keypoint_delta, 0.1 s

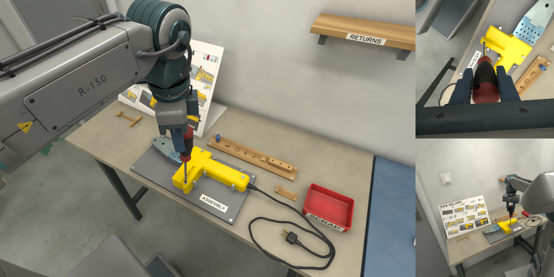R -70 347 314, 0 100 0, -7 0 100, 32. Camera 567, -2 74 67, 100 3 0

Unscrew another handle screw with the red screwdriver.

R499502502521500516478500482
